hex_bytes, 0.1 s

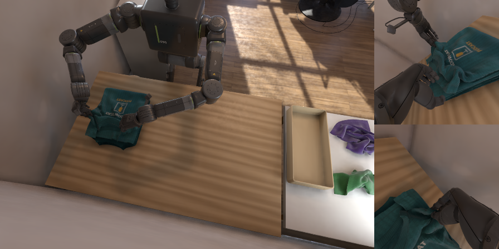R -554 943 477, 21 98 2, -97 21 -7, 0, tips 15 40 125, 23 53 126, 2 49 126, -12 47 121, -28 49 109. L -298 928 406, -8 100 1, 99 8 -10, 45, tips 15 -17 124, 21 -77 125, 4 -77 125, -13 -78 122, -28 -79 109. Base. Camera 1070, -1 92 40, 100 1 0

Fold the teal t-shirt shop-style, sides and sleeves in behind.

800800800800800800FFF8008008008008008008008008008008008008008008008257FA8317E08017A9877800800800800800800800800800800800800800800800800800800
